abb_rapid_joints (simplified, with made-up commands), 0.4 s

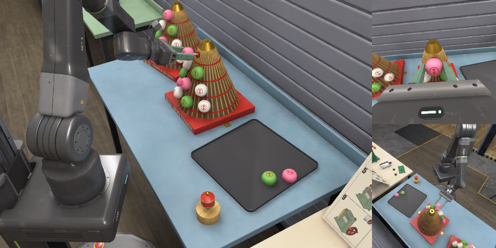R joints -78 37 99 75 -46 134, 337 477 257, 80 46 -38, 50 -87 0, 44. Torso joints 506. Base. Camera 434 -615 864, -8 76 -65, 100 6 -6
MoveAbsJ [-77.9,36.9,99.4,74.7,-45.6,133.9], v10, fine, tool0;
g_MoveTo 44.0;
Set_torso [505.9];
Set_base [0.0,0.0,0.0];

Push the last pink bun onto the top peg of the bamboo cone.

MoveAbsJ [-75.8,38.8,97.4,72.7,-44.0,135.0], v50, fine, tool0;
g_MoveTo 34.4;
Set_base [0.1,0.1,0.0];
